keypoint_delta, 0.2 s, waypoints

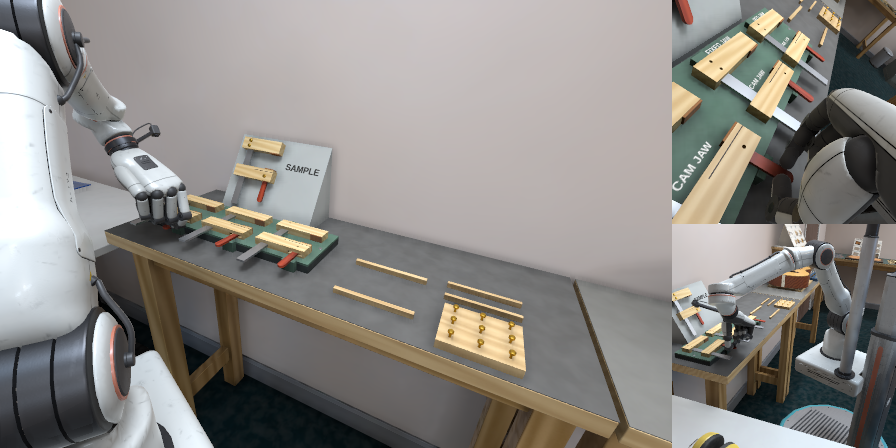R -387 366 715, -2 100 3, 90 3 -44, 1, tips 24 50 155, 26 81 157, 9 64 89, -14 61 80, -31 60 73. Base. Camera 392, 3 42 91, 100 -6 0

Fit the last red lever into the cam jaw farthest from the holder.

R502500503504499498496499502t501513494i502489494m500500500r500500500l501500500 B500500500
